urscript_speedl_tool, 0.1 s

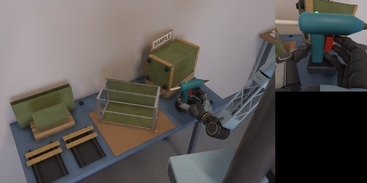R 291 891 1003, -35 9 93, 94 0 35, 61, tips 0 -42 176, 30 42 178, 0 42 178, -30 21 178. Base. Camera 986, 2 65 76, 100 -3 0

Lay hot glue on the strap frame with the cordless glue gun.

speedl(in_tool([0.000, 0.000, 0.000, 0.00, 0.00, 0.00]), a=5)
rq_move(155)
set_thumb([0.000, 0.000, 0.000])
set_index([0.000, 0.000, 0.000])
set_middle([0.000, 0.000, 0.000])
set_ring([0.000, -0.022, 0.000])
set_base([0.000, 0.000, 0.00])
